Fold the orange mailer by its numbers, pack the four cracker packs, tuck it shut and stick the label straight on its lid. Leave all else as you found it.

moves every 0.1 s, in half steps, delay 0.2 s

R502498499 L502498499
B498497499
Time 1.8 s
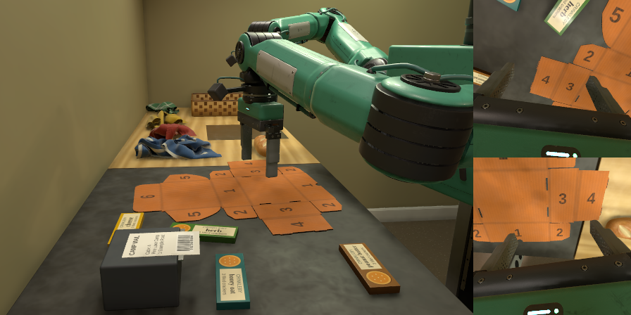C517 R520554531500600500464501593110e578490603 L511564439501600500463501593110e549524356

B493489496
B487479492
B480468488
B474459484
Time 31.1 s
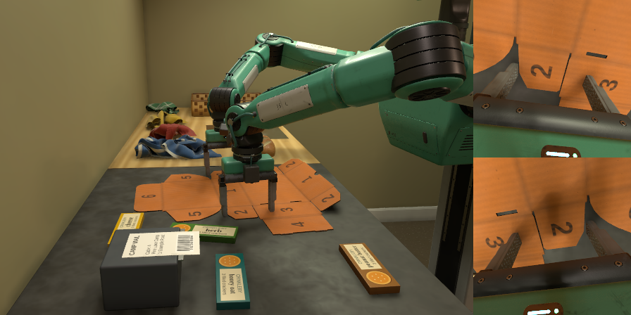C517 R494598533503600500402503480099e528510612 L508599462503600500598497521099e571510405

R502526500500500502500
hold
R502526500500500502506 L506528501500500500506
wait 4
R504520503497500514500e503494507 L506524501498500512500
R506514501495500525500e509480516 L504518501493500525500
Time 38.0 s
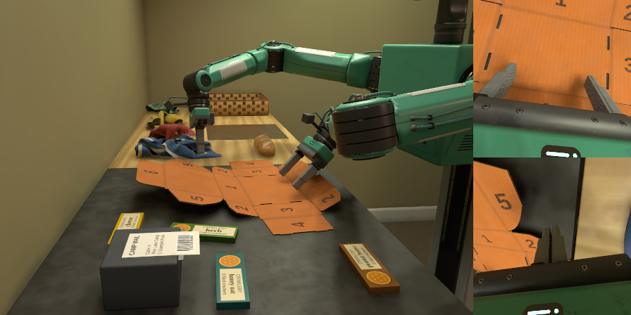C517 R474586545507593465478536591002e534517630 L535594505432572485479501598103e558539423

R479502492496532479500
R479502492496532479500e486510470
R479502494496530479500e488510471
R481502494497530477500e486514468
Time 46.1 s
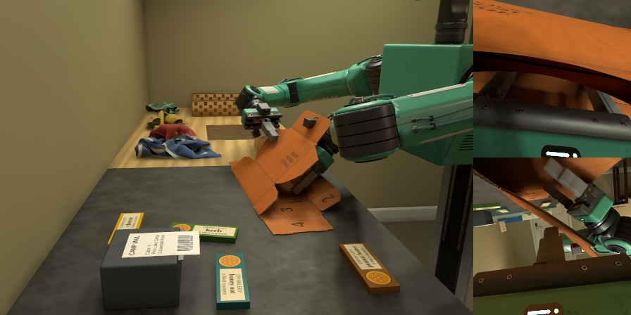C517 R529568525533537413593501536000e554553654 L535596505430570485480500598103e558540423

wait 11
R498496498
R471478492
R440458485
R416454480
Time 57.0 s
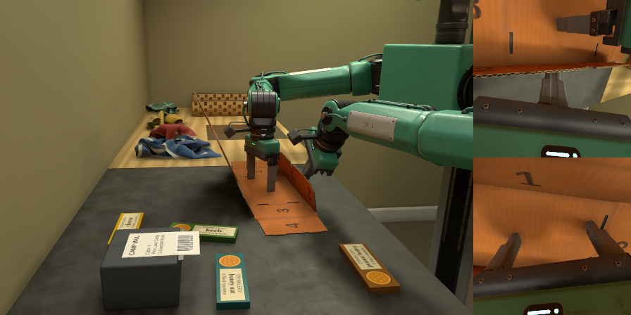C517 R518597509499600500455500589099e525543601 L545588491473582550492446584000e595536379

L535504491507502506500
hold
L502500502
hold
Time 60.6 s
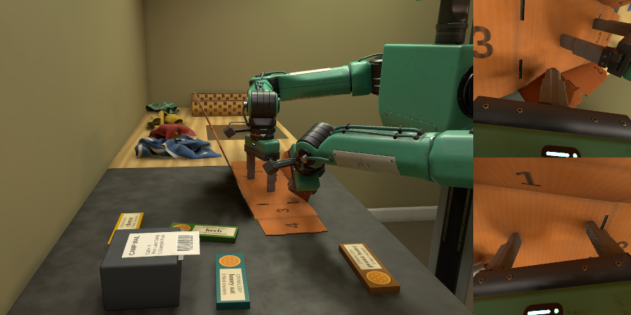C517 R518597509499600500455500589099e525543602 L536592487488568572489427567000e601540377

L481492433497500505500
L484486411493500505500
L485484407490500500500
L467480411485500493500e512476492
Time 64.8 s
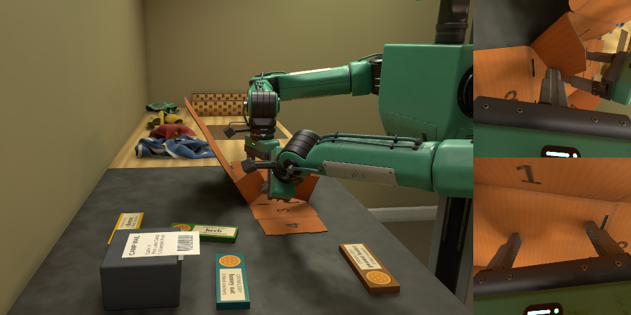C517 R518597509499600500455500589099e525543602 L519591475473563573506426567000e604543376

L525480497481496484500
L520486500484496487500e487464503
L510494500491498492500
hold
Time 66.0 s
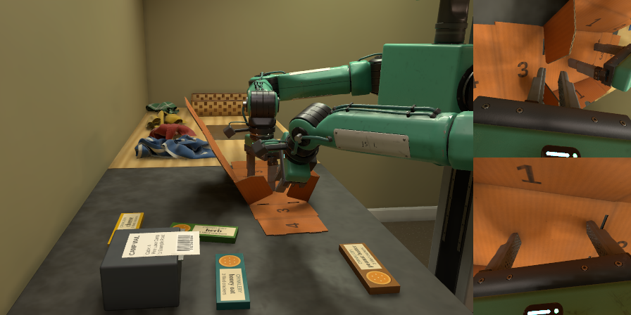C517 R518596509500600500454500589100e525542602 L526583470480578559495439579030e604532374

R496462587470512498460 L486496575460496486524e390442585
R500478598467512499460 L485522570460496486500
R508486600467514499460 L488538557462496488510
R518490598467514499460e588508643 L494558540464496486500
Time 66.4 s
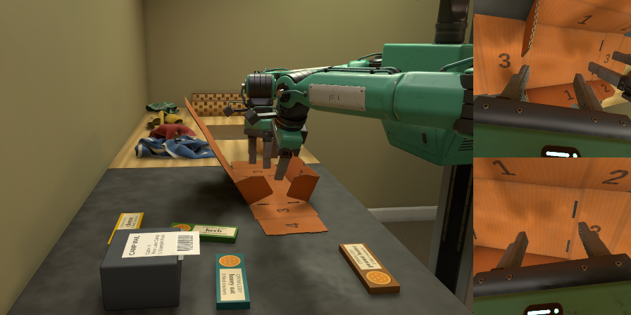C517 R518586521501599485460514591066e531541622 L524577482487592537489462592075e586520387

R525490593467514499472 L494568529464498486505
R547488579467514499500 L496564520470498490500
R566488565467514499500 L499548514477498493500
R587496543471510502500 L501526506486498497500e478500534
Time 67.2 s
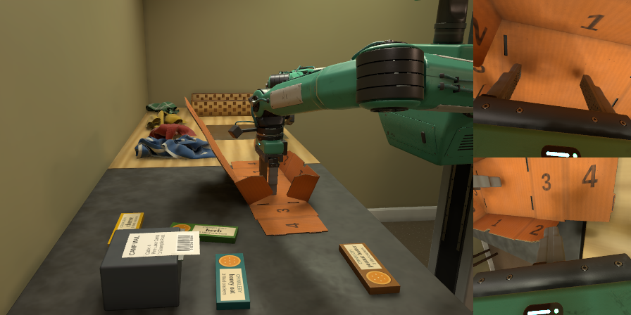C517 R537583552493582443475554581000e571541671 L521595493500600499483501599090e563516414

hold
R502500498
hold
hold
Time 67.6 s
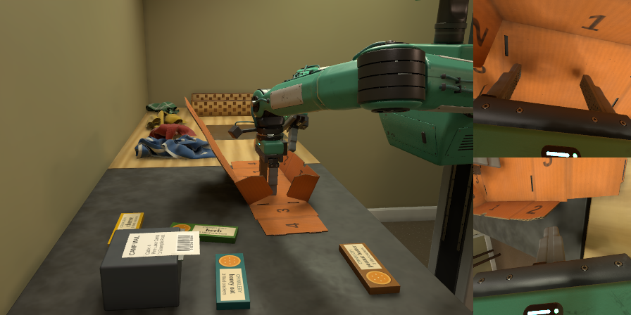C517 R545585552490580440473556579000e577541674 L521595493500600500484500599090e563517414

hold
R502498498
R504498499 L505498497
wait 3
L501512496
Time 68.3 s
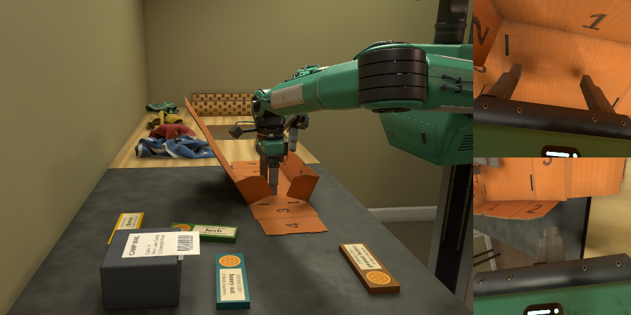C517 R545585552490580440473556579000e577541674 L521595493500600500484500599090e563516413

L501522496
L501522496500498500500
L502516498
L502514498
R501500496498500500500 L502520498
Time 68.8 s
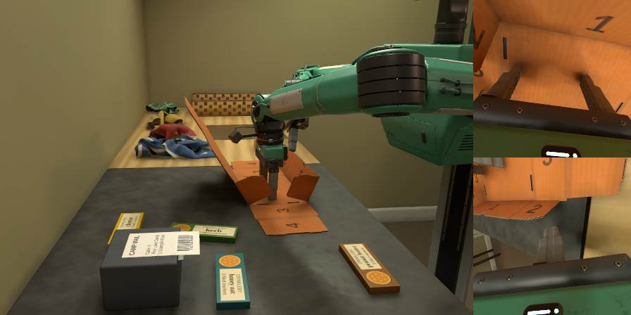C517 R545585552490580440473556579000e577541674 L521598493500600500483500599090e563518413

R499506487492498500500 L502524498
R497514477484494501500 L502530498
R491520465474492499500
R484520460470492498500
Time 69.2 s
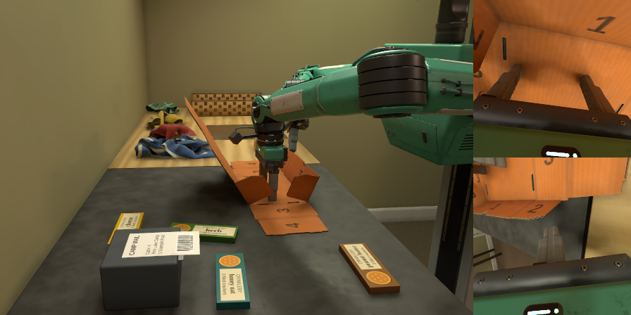C517 R545585551490578438473558577000e577541674 L521598493499600500483500599090e563519414

R466508466481494494500
R452492476492498488500
R445486478501500488500 L503530496500500500500
R448492477502500488500e452512465
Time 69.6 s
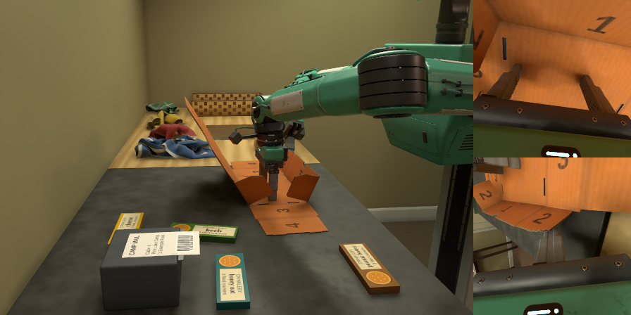C517 R542589544496567425471570565000e575546672 L521598493499600500483500599090e563519414

R452500467503500486500e447514460
R457504460503500486500e447516458
R469506453503500486500
R481506445501502486500
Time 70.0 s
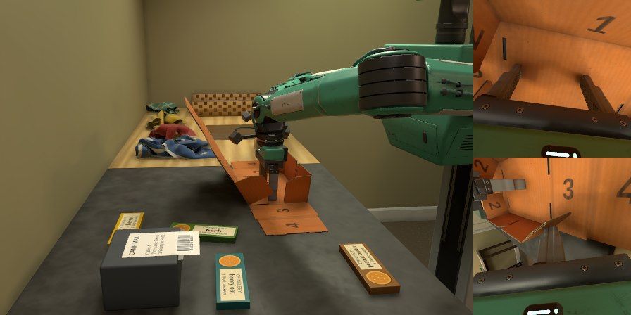C517 R531588539502567426477572565000e565549665 L521598493499600499483500599090e563519413

R498506442503502486500
R512506443502500488500
R524504446502500492500
R532504454501500494500
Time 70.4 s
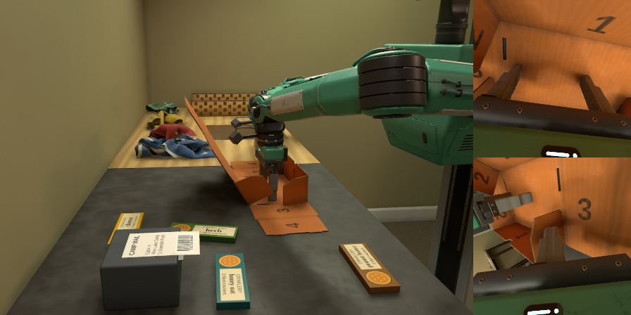C517 R527589529509568427485573566000e555553655 L521598493499600499483500599090e563519413

R524502472
hold
R500500498
hold
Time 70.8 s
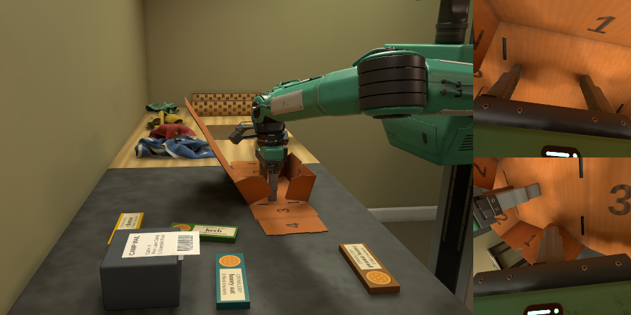C517 R532590520513568428488573567000e550555649 L521598493499600500483500599090e563519414

hold
R497500504
R479496530499500504500
R461490561499500506500
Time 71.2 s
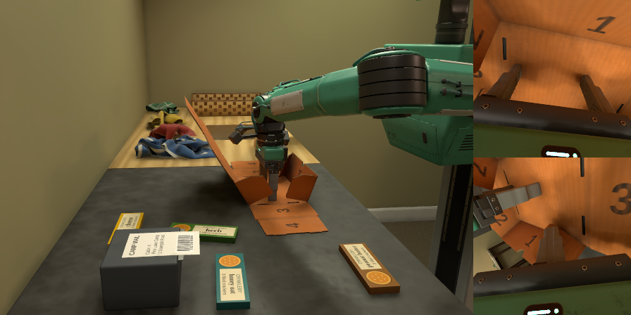C517 R532590520512568428488573567000e550555649 L521598493499600500483500599090e563519413

R454488582505502505500e537470549
R453486586512500502500e528462541
R438480573516500499500e507468516
R417474556522500494500
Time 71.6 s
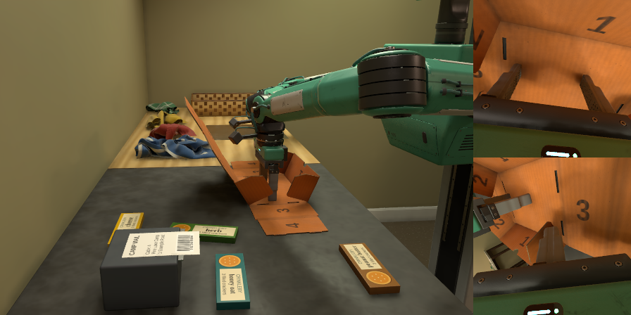C517 R524588533510570429486572568000e555552656 L521598493499600500483500599090e563519413

R402472539522500494500
R397476525519500496500
R392494508513500497500
R398512491505500497500
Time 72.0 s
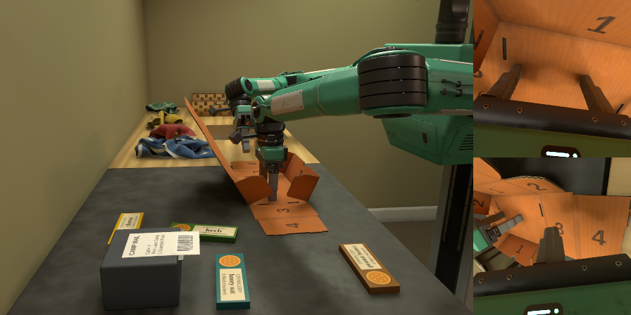C517 R507583544512578439488562578000e553547655 L521598493499600500483500599090e563519413

R426530474491502496500
R459534463476502497500e489536473
R498532461465502499500e511544498
R525522466465502503500 L502530498
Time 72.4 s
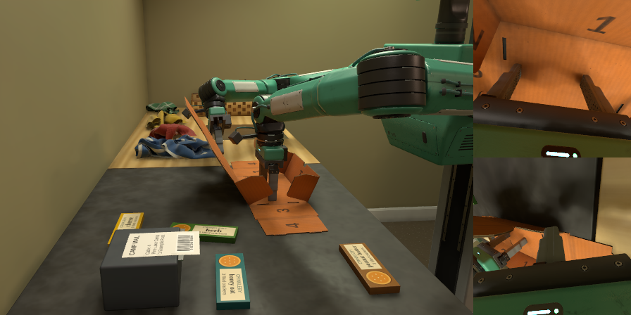C517 R489586542515577438490563577000e544548644 L521598493499600500483500599090e563519414

R545504481473502511500
R552488495482500517500
R558486498487500522500
R560492494489500524500
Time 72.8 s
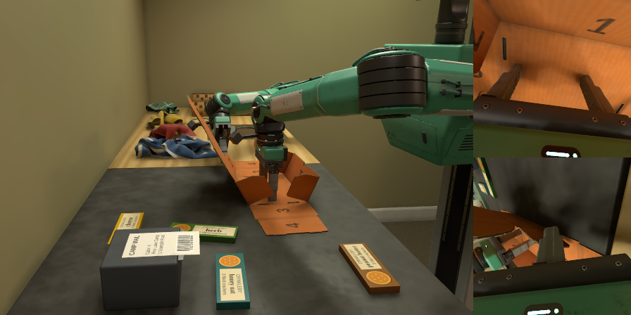C517 R494589537511563423487578561000e549556647 L521598493499600500483500599090e563519413

R558498486491498523500
R554504477496498520500
R545508462501500513500
R535510452505502505500e479496481
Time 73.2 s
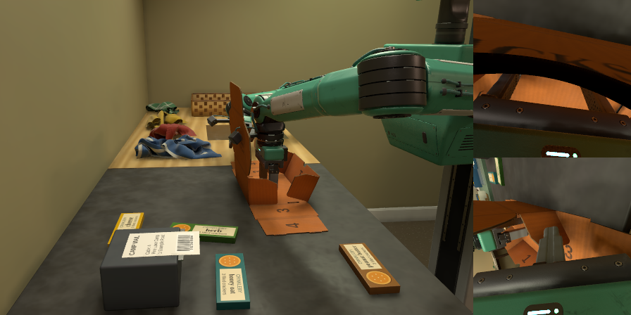C517 R506587535502558418474579555000e557557656 L521598493499600500483500599090e563519413

R520508443509502498500
R509506439511500494500
R492506439513502497500
R483504443512502501500
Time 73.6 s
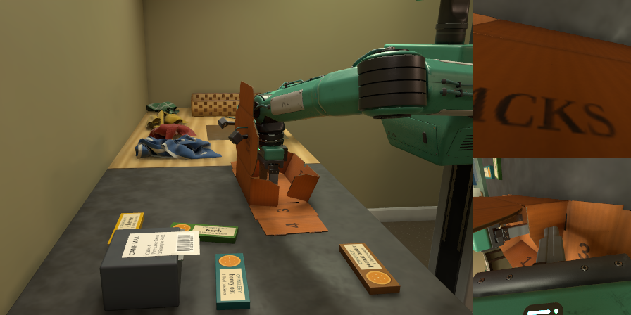C517 R513589525499561421472576559000e554556654 L521598493499600499483500599090e563519413

R487502465
R495500487
hold
hold
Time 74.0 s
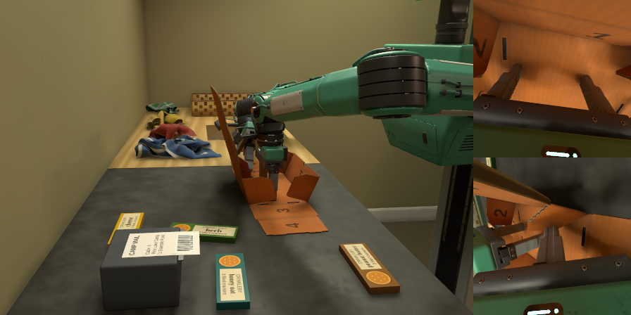C517 R510590516498566425473572564000e546557643 L521598493499600500483500599090e563519414

hold
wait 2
R498502498
R496502499
hold
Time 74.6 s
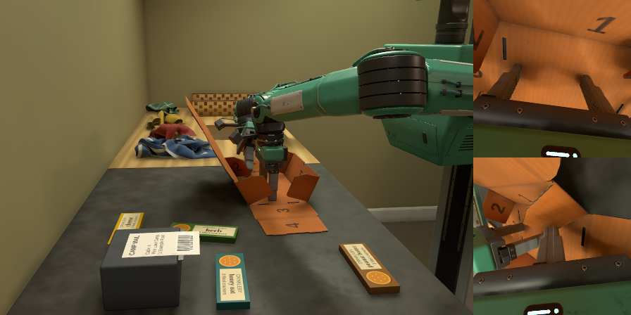C517 R510590516498566425473572564000e546557643 L521598493499600500483500599090e563519414

hold
R500500498
hold
hold
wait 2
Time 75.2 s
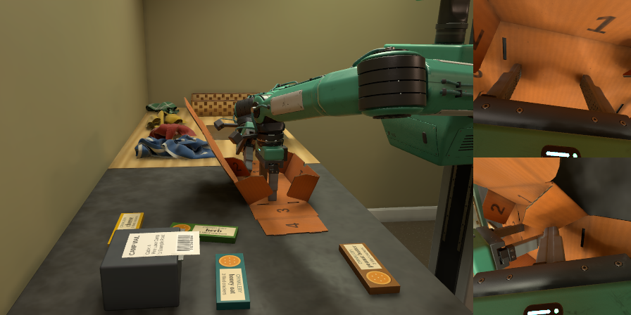C517 R510590516498566425473572564000e546557643 L521598493499600500483500599090e563519414

R501500504
R509496535494498499500
R517492567490498500510
R515492583496498501507
R511492576509498504500
R510492559524498503506
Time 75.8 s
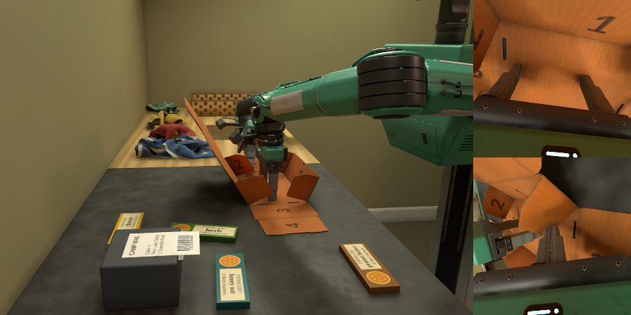C517 R512589523499563423473574561009e551557650 L521598493499600500483500599090e563519414

R515492544535498499518e492456507
R514498540539498498500
R508502540541498498517
R503506544541498498500
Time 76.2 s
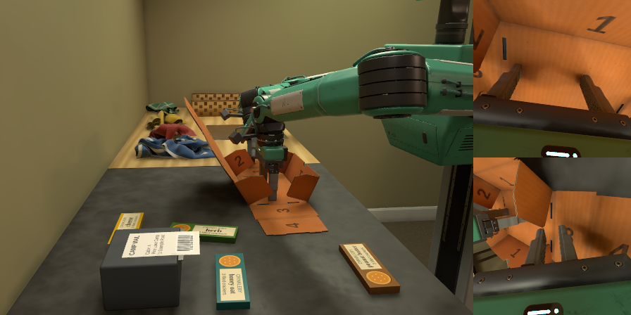C517 R515587536499574432471565571022e556550657 L521598493499600499483500599090e563519413

R501508543539500498516
R499508545539500498500
R499508543539498498516
R499508543541498498500
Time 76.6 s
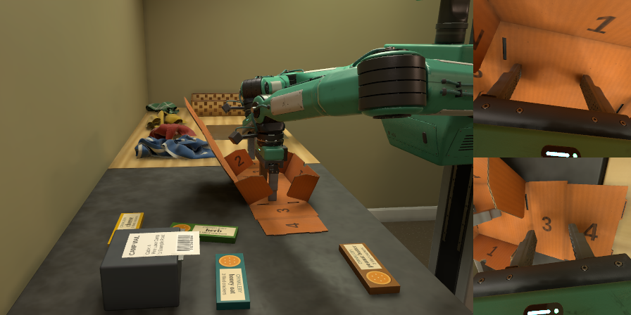C517 R516588546500590456470542586055e552544655 L521598493499600500483500599090e563519414

R499510543539500498509
R498508536533500499500
R499506526525498499500
R499502514515498499500
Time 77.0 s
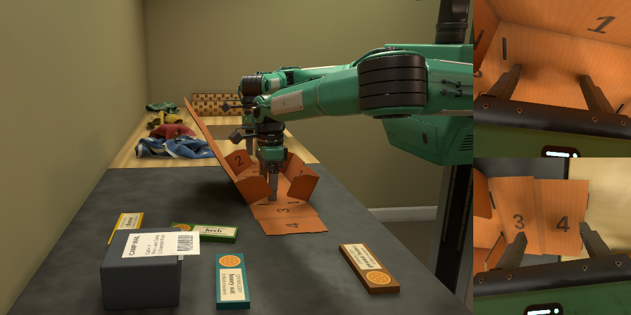C517 R515590555501599483470517594080e548541651 L521598493499600500483500599090e563519414

hold
hold
hold
R503518496500502500500
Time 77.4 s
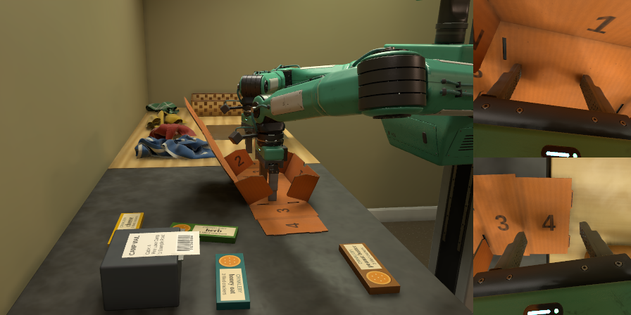C517 R515591559502600495469506595080e546540649 L521598493499600500483500599090e563519414

R505534495
R505538495
R502528492
R501516488e493500492
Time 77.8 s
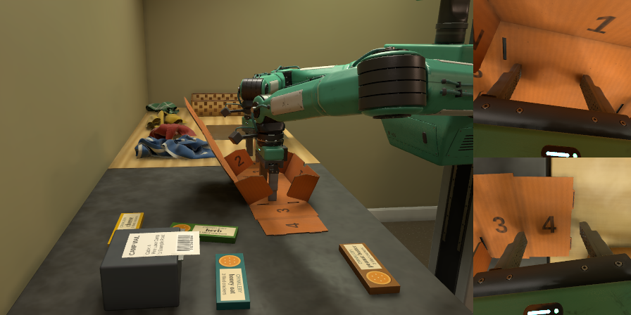C517 R516595559502600495470505595080e546541649 L521598493499600500483500599090e563519414

R501510484
R503510478498500500500
R503508476
R502504480494500499500
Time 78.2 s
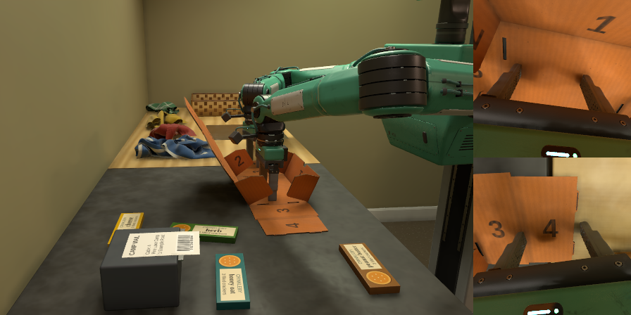C517 R516597558501600497471504595082e545541647 L521598493499600499483500599090e563519413

R501498486492500498500
R500494488
R500488490489498502500
R500482488485498513500
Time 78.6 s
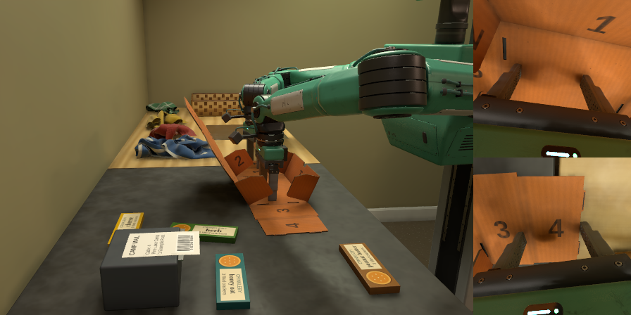C517 R516597556502600496471504596082e544542646 L521598493499600499483500599090e563519413

R501478488480500526500
R501478488477504532500
R501478486474506527500
R499478485470510514500
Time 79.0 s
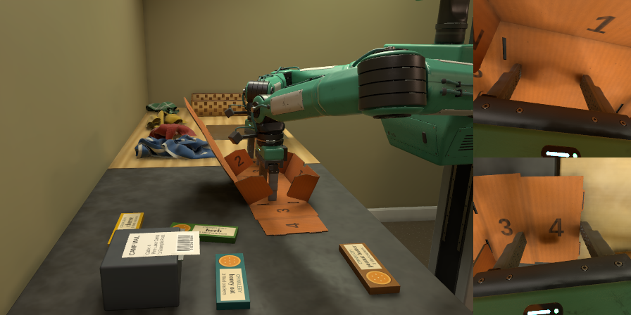C517 R516595556492599489471508595082e547541650 L521598493500600499483500598090e563519413

R499476487467514501500
R496476489465516493500
R498478489463514492500
R500478490461508492500
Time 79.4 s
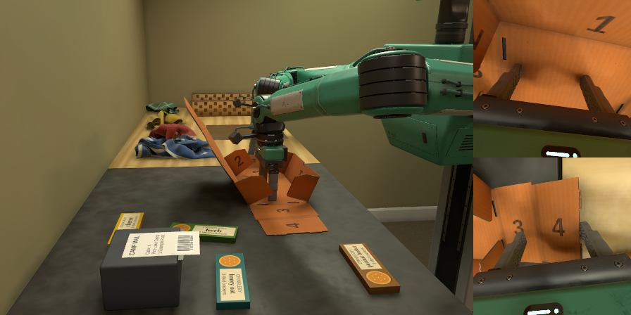C517 R516590555479594473478523595082e555542658 L521598493499600499483500598090e563519413

R502476490461500492500
R500472490463498492500
R501470488467496491496
R502468482476494487500
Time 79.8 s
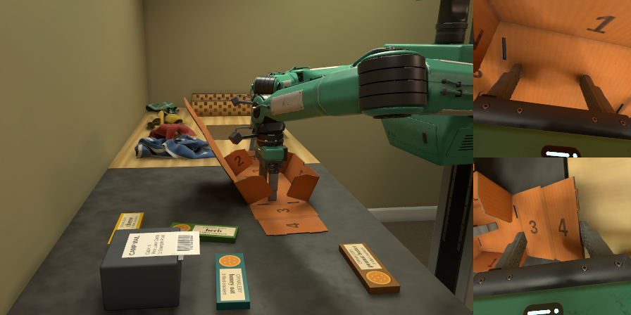C517 R515586554482585451486547587081e563542665 L521598493499600500483500598090e563519413

R504462472485490483491
R506458460498486481500e456492468
R506456454506484481494
R507454448509486486500
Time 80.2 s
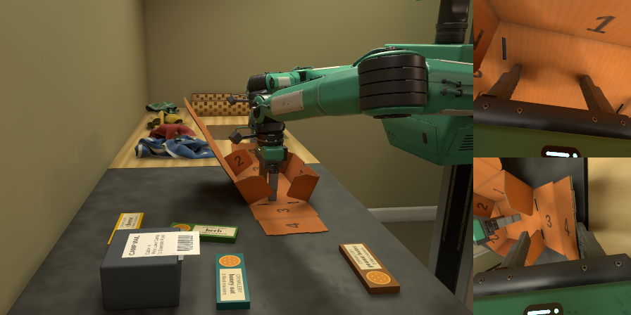C517 R516579550492577436488563577068e565542666 L521598493499600499483500598090e563519413

R509458447506490489496
R510462443506494493500
R508470440505496495497
R509476437504498499500
